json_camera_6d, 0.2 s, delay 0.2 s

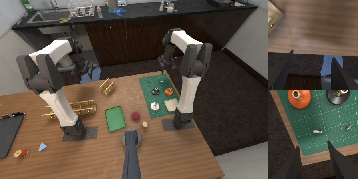R 235 -124 718, 0 63 78, -99 10 -8, 54. L -342 -74 693, 3 52 86, -100 4 1, 75. Camera 634, 0 -57 -82
{"right": {"position": [0.235, -0.124, 0.718], "rotation": [0.128, 0.769, -0.627, -0.992, 0.101, -0.078], "gripper": 0.054}, "left": {"position": [-0.342, -0.074, 0.693], "rotation": [0.032, 0.856, -0.517, -0.999, 0.045, 0.013], "gripper": 0.075}}

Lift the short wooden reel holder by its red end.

{"right": {"position": [0.177, -0.099, 0.679], "rotation": [0.575, 0.708, -0.410, -0.816, 0.533, -0.224], "gripper": 0.034}, "left": {"position": [-0.253, -0.079, 0.678], "rotation": [-0.319, 0.811, -0.489, -0.947, -0.260, 0.188], "gripper": 0.075}}
